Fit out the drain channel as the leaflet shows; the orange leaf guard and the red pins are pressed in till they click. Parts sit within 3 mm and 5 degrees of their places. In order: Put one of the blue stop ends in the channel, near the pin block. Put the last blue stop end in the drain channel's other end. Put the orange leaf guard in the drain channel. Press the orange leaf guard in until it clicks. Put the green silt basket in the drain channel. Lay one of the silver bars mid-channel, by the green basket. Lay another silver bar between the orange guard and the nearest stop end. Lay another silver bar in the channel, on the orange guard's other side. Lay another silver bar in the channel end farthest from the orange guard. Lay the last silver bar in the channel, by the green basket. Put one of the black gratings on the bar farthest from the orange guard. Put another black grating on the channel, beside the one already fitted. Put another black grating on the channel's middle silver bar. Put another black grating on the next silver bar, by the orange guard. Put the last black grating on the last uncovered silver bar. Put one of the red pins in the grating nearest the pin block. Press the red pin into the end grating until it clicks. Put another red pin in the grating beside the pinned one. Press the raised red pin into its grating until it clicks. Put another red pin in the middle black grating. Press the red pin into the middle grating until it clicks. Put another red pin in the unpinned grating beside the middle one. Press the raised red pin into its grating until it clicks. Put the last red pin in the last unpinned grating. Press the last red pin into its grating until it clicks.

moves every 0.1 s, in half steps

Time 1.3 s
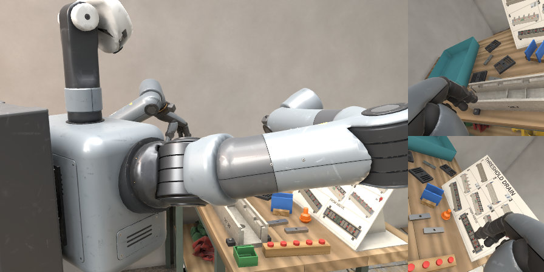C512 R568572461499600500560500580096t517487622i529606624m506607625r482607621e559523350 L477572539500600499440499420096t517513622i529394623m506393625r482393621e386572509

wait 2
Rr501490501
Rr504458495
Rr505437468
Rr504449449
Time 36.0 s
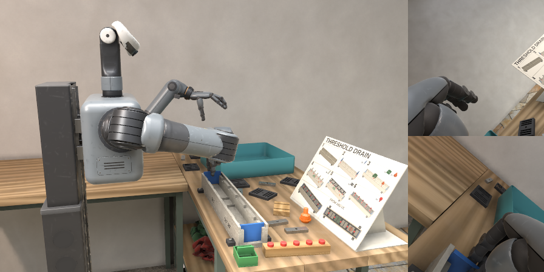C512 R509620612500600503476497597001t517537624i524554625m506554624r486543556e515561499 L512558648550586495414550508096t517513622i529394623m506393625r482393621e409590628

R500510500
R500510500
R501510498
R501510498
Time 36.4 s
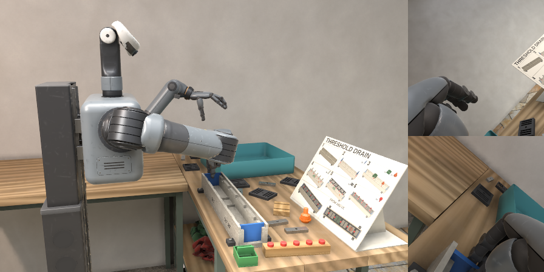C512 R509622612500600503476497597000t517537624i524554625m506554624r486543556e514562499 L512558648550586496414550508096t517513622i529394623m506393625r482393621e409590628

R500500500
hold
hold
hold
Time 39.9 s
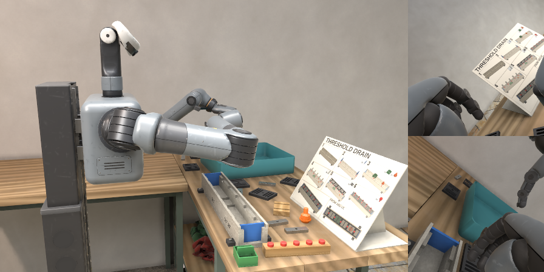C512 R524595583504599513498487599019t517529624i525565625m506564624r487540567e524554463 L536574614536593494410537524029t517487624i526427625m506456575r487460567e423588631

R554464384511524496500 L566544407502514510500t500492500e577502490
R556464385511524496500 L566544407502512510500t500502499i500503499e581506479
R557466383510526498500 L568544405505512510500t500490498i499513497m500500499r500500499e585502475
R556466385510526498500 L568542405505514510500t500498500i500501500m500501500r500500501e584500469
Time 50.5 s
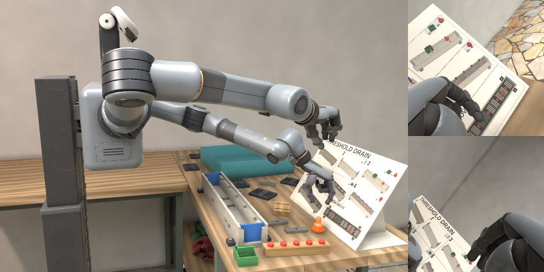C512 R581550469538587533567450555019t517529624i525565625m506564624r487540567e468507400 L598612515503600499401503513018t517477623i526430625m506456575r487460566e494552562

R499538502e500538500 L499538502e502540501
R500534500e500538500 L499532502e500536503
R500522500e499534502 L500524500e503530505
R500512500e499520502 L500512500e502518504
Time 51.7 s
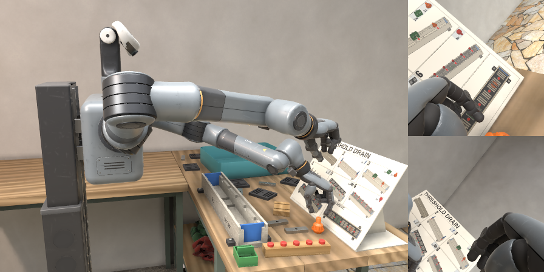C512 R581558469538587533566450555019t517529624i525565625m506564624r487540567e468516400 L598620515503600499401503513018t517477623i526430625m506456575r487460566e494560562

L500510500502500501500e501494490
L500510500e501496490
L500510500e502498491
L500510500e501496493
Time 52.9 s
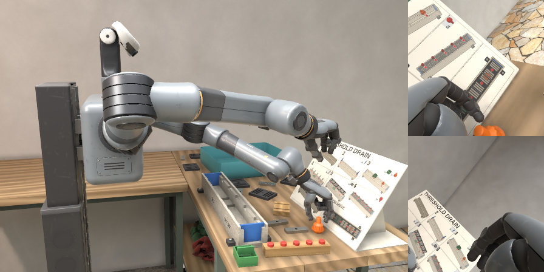C512 R581558469538587533566450555019t517529624i525565625m506564624r487540567e468516400 L599627515502600500401502513018t517477623i526430625m506456575r487460566e493560557

hold
hold
Li500501500
Lt500495500i500506500
hold
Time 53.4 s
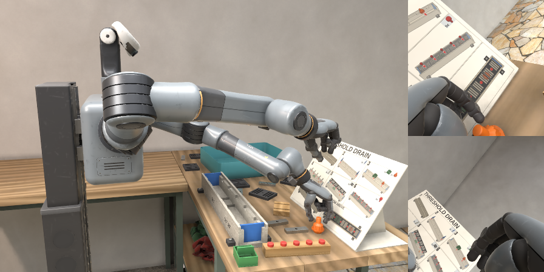C512 R581558469538587533566450555019t517529624i525565625m506564624r487540567e468516400 L599627515502600500401502513014t517475623i525433625m506456575r487460566e493560556

Li500506500
Lt500496500i500506500
Li500506500
Lt500496500i500506499
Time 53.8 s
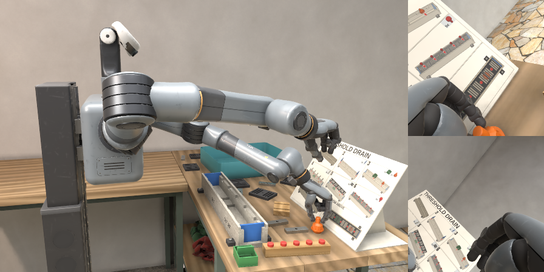C512 R581558469538587533566450555019t517529624i525565625m506564624r487540567e468516400 L599627515502600500401502513006t517471624i525440625m506456575r487460566e493560556

Lt500496500i500507499
Lt500499500i500502500
Lt501494498i500507497m500500498r500500499
Lt501488496i499513495m500500497r500500497
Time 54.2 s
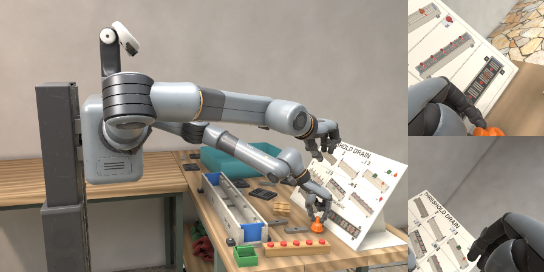C512 R581558469538587533566450555019t517529624i525565625m506564624r487540567e468516400 L599627515502600500401502513004t517470623i524443625m506456574r487460566e493560556

Lt502484495i499515493m500500497
Li499514494m500500497r500500497
L500488500i499515494m500500497r500500497
L499468502m500500497e514472533
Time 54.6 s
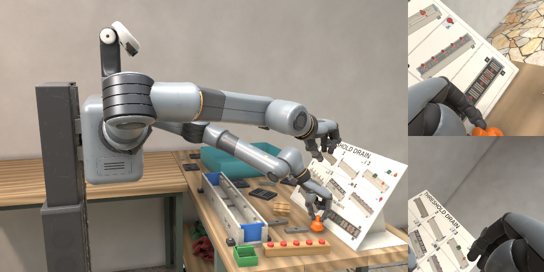C512 R581558469538587533566450555019t517529624i525565625m506564624r487540567e468516400 L599625515502600500401502513002t515469623i524444624m506456570r487460562e493559557

L492438501500504500500m500500497r500500497e519448564
L477412502500512500500e520434588
L453410502500524500500t505485496m500500497r500499497
L425428505500538500500
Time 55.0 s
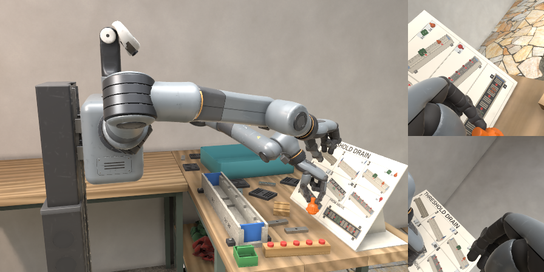C512 R581558469538587533566450555019t517529624i525565625m506564624r487540567e468516400 L592608515503600500403503526002t515469623i524444625m506456567r487459559e497547575

L404446505500550500500m500500497r500499498
L388466502499560502500e476466608
L378480501500566503500e468470596
L374486503500568503500m500499498r500499499e466480584
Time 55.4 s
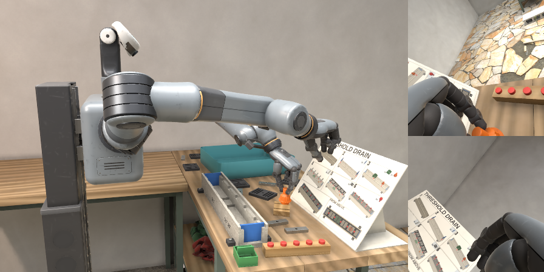C512 R581558469538587533566450555019t517529624i525565625m506564624r487540567e468516400 L567602516503600499424502565002t515469623i524444625m506456564r487458557e492539599

L375488502500568503500e467482566
L377486500500566503500e469482555
L384492501500562503500e472490545
L401500502499554502500
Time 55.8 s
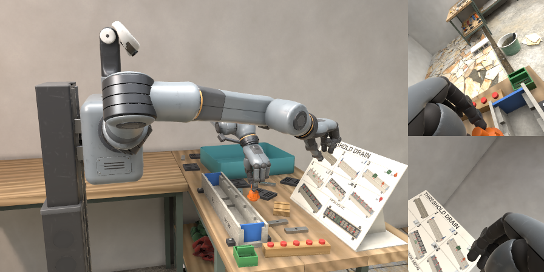C512 R581558469538587533566450555019t517529624i525565625m506564624r487540567e468516400 L541600516502600498462502592003t515469623i524444625m506455563r486457556e485535612

L425514502499542502500
L459524499500524503500t506485495
L484528500500510503500
L496518499
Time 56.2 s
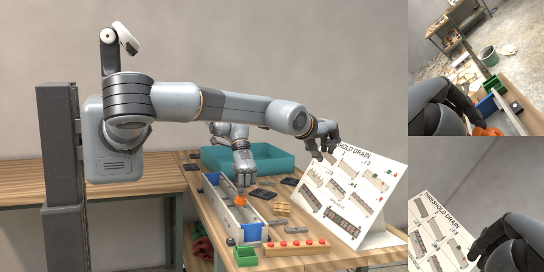C512 R581558469538587533566450555019t517529624i525565625m506564624r487540567e468516400 L533605516500600498477502597003t516469623i524444625m506455563r486457556e483538615

hold
hold
hold
L503500497
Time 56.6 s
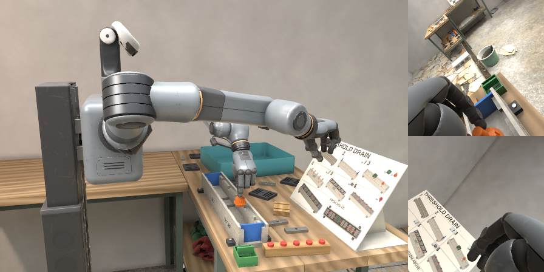C512 R581558469538587533566450555019t517529624i525565625m506564624r487540567e468516400 L533605516500600498477502597003t516469623i524444625m506455563r486457556e483539615

L507502495
L505504494
L503508497
L500510500
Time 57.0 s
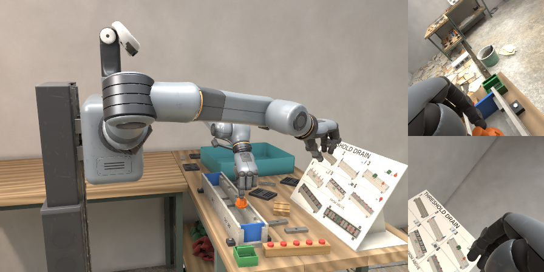C512 R581558469538587533566450555019t517529624i525565625m506564624r487540567e468516400 L534606515500600498477502597003t516469623i524444625m506455563r486457556e484540614

L499512502
L499512502
L500512500
L500510500
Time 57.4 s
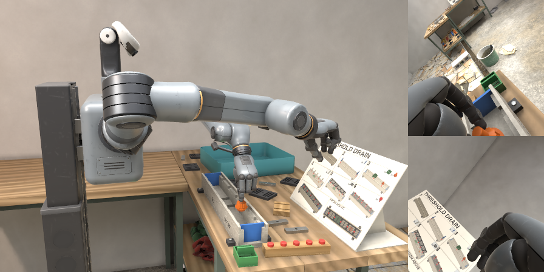C512 R581558469538587533566450555019t517529624i525565625m506564624r487540567e468516400 L534609515500600498477502597003t516469623i524444625m506455563r486457556e484541614

L500510500
L500510500
L500510500
L500510500
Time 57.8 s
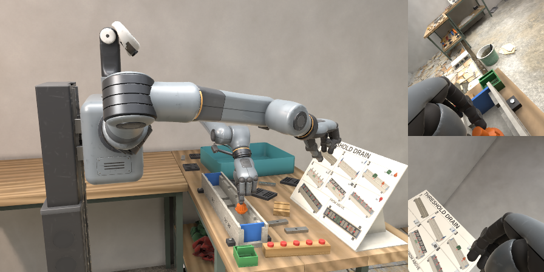C512 R581558469538587533566450555019t517529624i525565625m506564624r487540567e468516400 L534611515500600498477502597003t516469623i524444625m506455563r486457556e484542613

L498512499
L498512499
L500510500
L500510500
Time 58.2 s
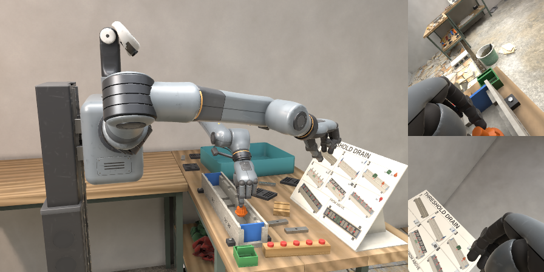C512 R581558469538587533566450555019t517529624i525565625m506564624r487540567e468516400 L534614515500600498477502597003t516469623i524444625m506455563r486457556e484544613

L499512502
L499512502e500500500
L502510501e501496498
L500510500
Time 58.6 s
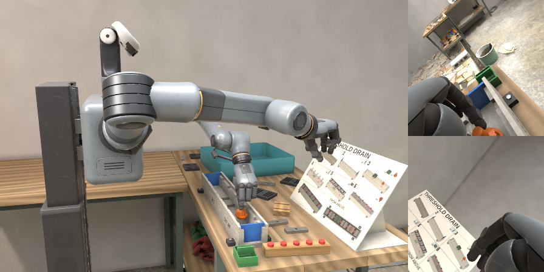C512 R581558469538587533566450555019t517529624i525565625m506564624r487540567e468516400 L534616515500600498477502597003t516469623i524444625m506455563r486457556e484544613

L500512500
L500510500
L500510500t506485496
L500510500
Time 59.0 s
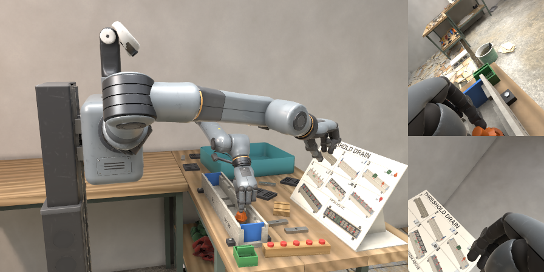C512 R581558469538587533566450555019t517529624i525565625m506564624r487540567e468516400 L534619515500600498477502597003t517469623i524444625m506455563r486457556e485545612

L500510500
L498510499
L498512499
L500512500
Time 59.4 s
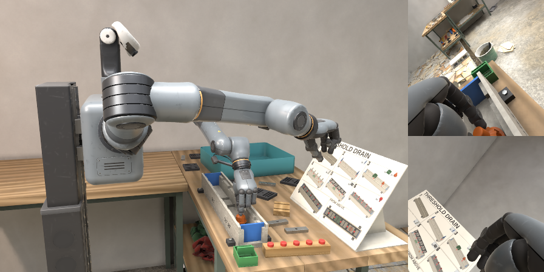C512 R581558469538587533566450555019t517529624i525565625m506564624r487540567e468516400 L534621515500600498477502597004t519469623i524444625m506455563r486457556e485547612

L500510500
L499510502
L499512502
L502512501t502484495
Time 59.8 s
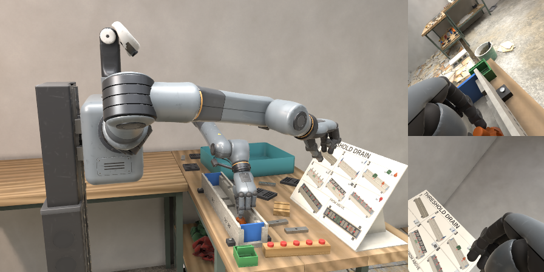C512 R581558469538587533566450555019t517529624i525565625m506564624r487540567e468516400 L534624515500600498477502597004t519469623i524444625m506455563r486457556e485548612

L502510501
L498512499
L498498499
L497498500
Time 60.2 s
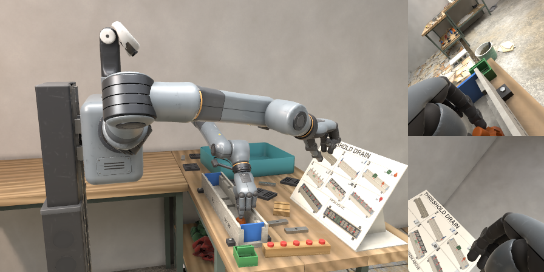C512 R581558469538587533566450555019t517529624i525565625m506564624r487540567e468516400 L534624515500600498477502597003t517469623i524444625m506455563r486457556e485549611

hold
hold
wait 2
L499498502
L500496500
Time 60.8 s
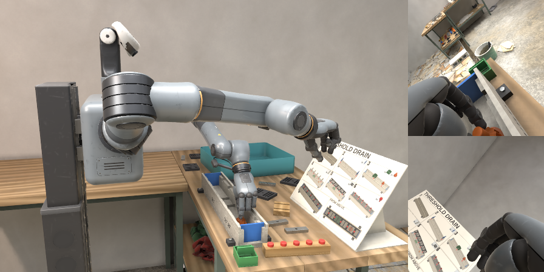C512 R581558469538587533566450555019t517529624i525565625m506564624r487540567e468516400 L534624515500600498477502597003t517469623i524444625m506455563r486457556e485549612

L502496501502500501500
L503500500
L501506498
L500510500
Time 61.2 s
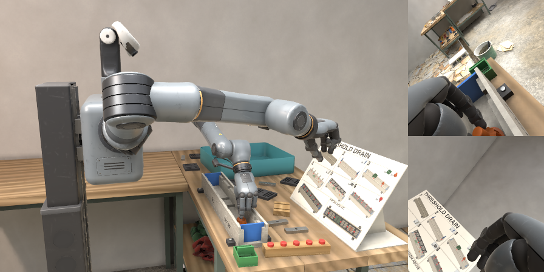C512 R581558469538587533566450555019t517529624i525565625m506564624r487540567e468516400 L534624515500600499477501597003t517469623i524444625m506455563r486457556e485549611

L500510500
L500510500
L500510500
L500512500
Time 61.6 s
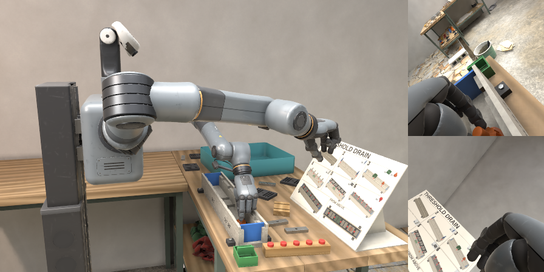C512 R581558469538587532566450555019t517529624i525565625m506564624r487540567e468516400 L534626515500600499477501597003t518469623i524444625m506455563r486457556e485550611

L500498500
hold
hold
hold
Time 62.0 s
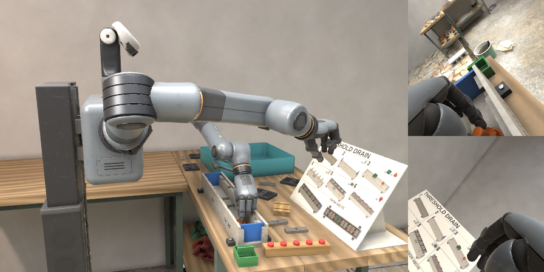C512 R581558469538587533567450555019t517529624i525565625m506564624r487540567e468516400 L534626515500600499477501597003t517469623i524444625m506455563r486457556e485550611

hold
hold
Lt501492498i499507497
Lt501500500i500501500
Lt500501500i500499500
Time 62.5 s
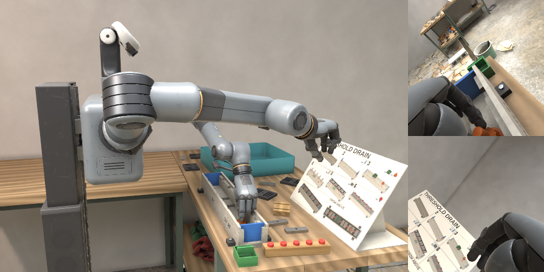C512 R581558469538587533566450555019t517529624i525565625m506564624r487540567e468516400 L534626515500600499477501597005t517470623i524443625m506455563r486457556e485550611

Lt500501500i500499500
Lt500502500i500498500
Lt500502500i500497500
Lt500507500i501491500m500501504r500501504
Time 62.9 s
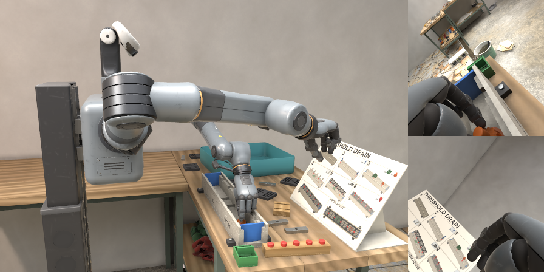C512 R581558469538587533566450555019t517529624i525565625m506564624r487540567e468516400 L534626515500600499477501597008t517472623i525441625m506455563r486457556e485550611

Lt500505500m500502507r500502506
Lt500503500m500501508r500502507
Lt499499500m500500506r500501505
L500494500t500498500m500499505r500500504
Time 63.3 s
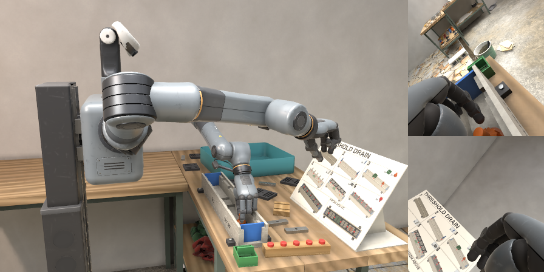C512 R581558469538587533566450555019t517529624i525565625m506564624r487540567e468516400 L534626515500600499477501597016t517477623i525433625m506457571r487460563e485550611

L500482500
L501474496501500498500t500499500r500500502
L500474487m500500501
L500480479
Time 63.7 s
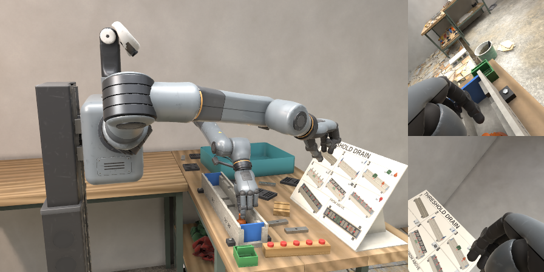C512 R581558469538587533566450555019t517529624i525565625m506564624r487540567e468516400 L535621514500600499477501597015t517475623i525432625m506456574r487460567e486548611

L501492477503500500500
L501498483
hold
hold
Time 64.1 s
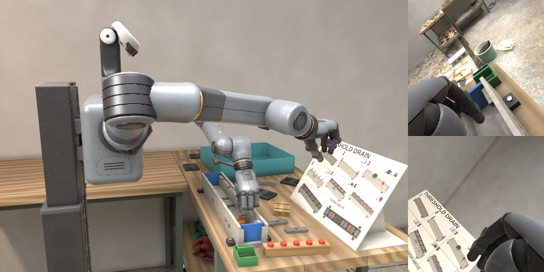C512 R581558469538587533566450555019t517529624i525565625m506564624r487540567e468516400 L535620510500600501477499597014t517475623i525432625m506456575r487460567e487547608

hold
L500500500
hold
L500504500
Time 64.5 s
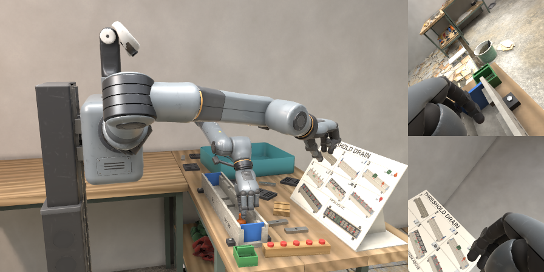C512 R581558469538587533566450555019t517529624i525565625m506564624r487540567e468516400 L535620510500600501477500597014t517475623i525432625m506456575r487460567e487547608

L500508500
L500510500
L500510500
L500514500
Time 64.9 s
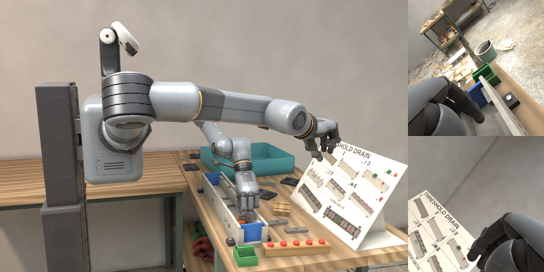C512 R581558469538586532566450555019t517529624i525565625m506564624r487540567e468516400 L535621510501600501477500597015t517475623i525432625m506456575r487460567e487548607

L500518500
L499524502
L499528502
L500532503
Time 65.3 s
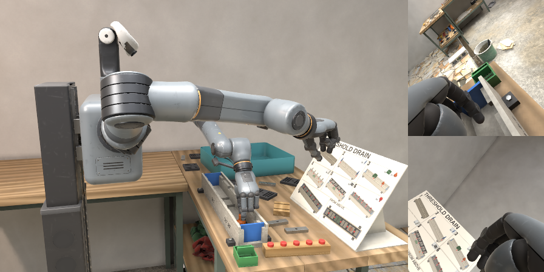C512 R580557469538586532566450555019t517529624i525565625m506564624r487540567e468516400 L535621510501600501477499597015t517476623i525432625m506456575r487460567e488548607

L500536503t500498501
L500538503
L500544503
L506504500500500500500t500497500
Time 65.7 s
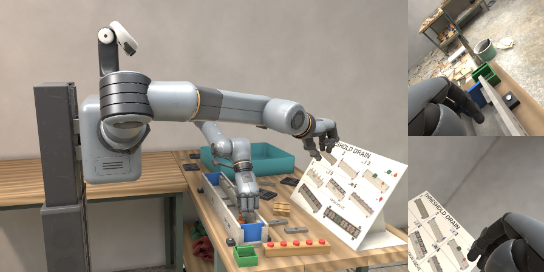C512 R580557469539586532566450555019t517529624i525565625m506564624r487540567e468516400 L535621510501600503477498597016t516476624i525432625m506456575r487460567e488548606

Lt500496500
hold
Lt500499500
hold
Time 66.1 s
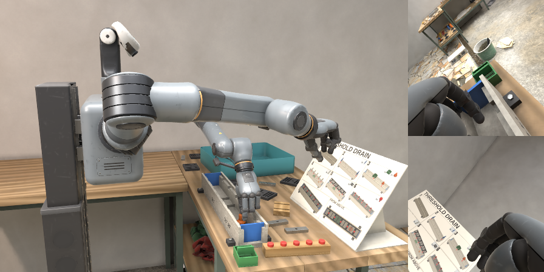C512 R581558469538587533566450555019t517529624i525565625m506564624r487540567e468516400 L535621510501600502477498597014t517474624i525432625m506456575r487460567e488548606

hold
L500502500
L500498500
L500486500
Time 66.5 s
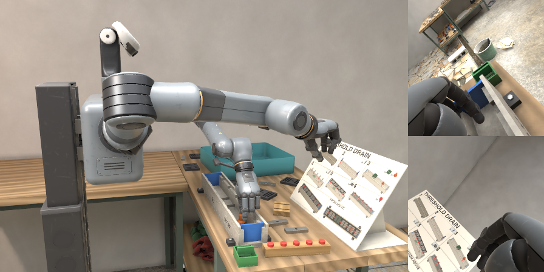C512 R581558469538587533566450555019t517529624i525565625m506564624r487540567e468516400 L536621510501600502477498597014t517474624i525432625m506456575r487460567e488548607

L500472500
L500468500t500501500
L499476502
L499486502
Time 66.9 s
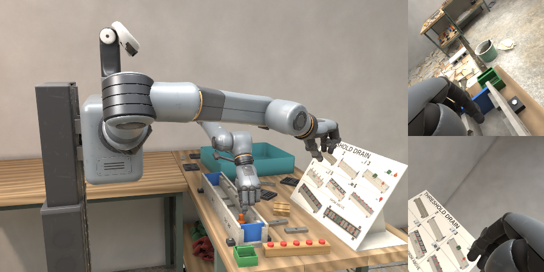C512 R581558469538587533566450555019t517529624i525565625m506564624r487540567e468516400 L535615510501600502477499597014t517475624i525432625m506456575r487460567e487546608

hold
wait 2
Lt500501500i500498501m500500501
Lt500509501i501489502m500499511
Lt500522502i502475502m500487533
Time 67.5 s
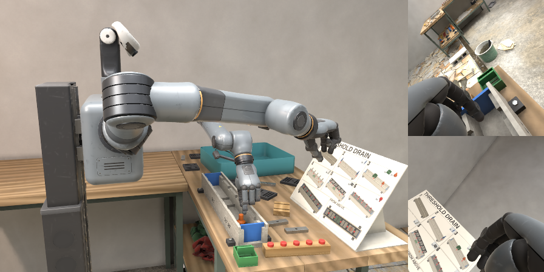C512 R581558469538587533566450555019t517529624i525565625m506564624r487540567e468516400 L535615510501600502477499597023t517480625i526425627m506456582r487460567e487545608

Lt500531499i503471499m500458545
Lt500528496i503474495m500445536
Lm500452515
Lm500473502
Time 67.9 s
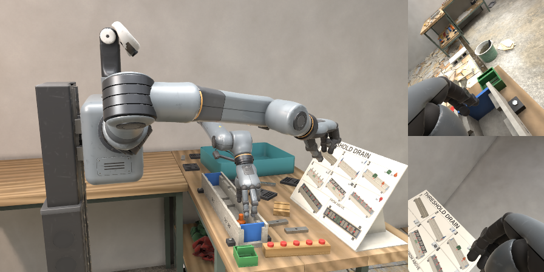C512 R581558469538587533566450555019t517529624i525565625m506564624r487540567e468516400 L535615510501600502477499597095t516511622i529399625m506400625r487460567e487545608

hold
hold
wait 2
L500492500
L500480497
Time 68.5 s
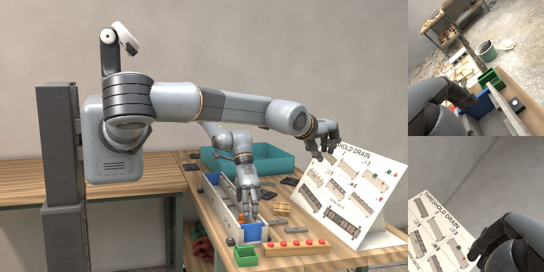C512 R581558469538587533566450555019t517529624i525565625m506564624r487540567e468516400 L535614510501600502477499597096t516513621i529398625m506393625r487460567e487545608

L499470492
L497464485500502500500t500490502i500501500m500503500e506476492
L496466468499504502500t500484502i499506500m500508500
L495472451499506502500t500482502i499510500m500512500
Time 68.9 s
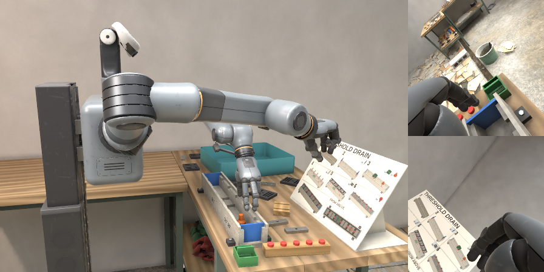C512 R581558469538587533566450555019t517529624i525565625m506564624r487540567e468516400 L535607506501600501478499598089t516504623i528401626m506397625r487460567e489541605

L494484442499506502500t500486501m500512500
L493494437497506500500t500488500i499508499m500512500
L492498435497506500500t500488500i499509500m500512500
L492500435497506500500t500487500i499510500m500512500
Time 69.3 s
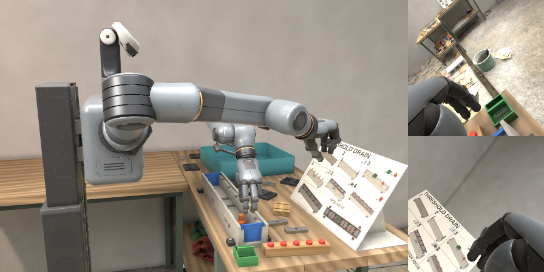C512 R581558469538587532566450555019t517529624i525565625m506564624r487540567e468516400 L534605492500600500483500599058t516487624i527413625m506413625r487460567e493542595

L493504437498508499500t500490500i499511500m500512500e517504443
L493510437498508499500t500491500i499511500m500512500e514504444
L494516445497506500500t500492500i499512500m500512500
R500500500 L495524454497504500500t500498500i499511500m500511500
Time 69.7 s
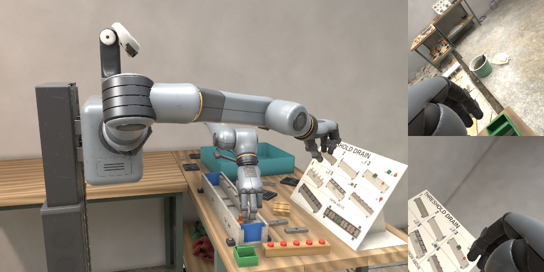C512 R581558469538587533567450555019t517529624i525565625m506564624r487540567e468517400 L533607478500600499488501599031t516475624i526427625m506428625r487460567e496544584

L497530463t500496500m500505500
L496534473498502499500t501497499i500504499m500502499
L497538482t502483495i499508497m500507497r500500498
L498538487500502500500t500497499i500502499m500502499r500501500
